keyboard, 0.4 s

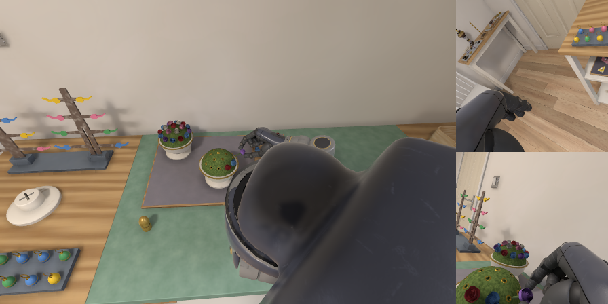R 55 498 540, -71 70 9, -51 -60 62, 7, tips 15 30 124, 16 61 125, 7 44 71, -10 40 63, -21 40 57. L -559 344 -273, 0 100 0, 87 0 -50, 96, tips 15 12 123, 21 -106 124, 4 -106 125, -13 -107 122, -28 -104 102. Base. Head -60 43. Camera 638, 0 68 73, 100 0 0

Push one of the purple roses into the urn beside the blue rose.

R> a3 f4 s1 x3
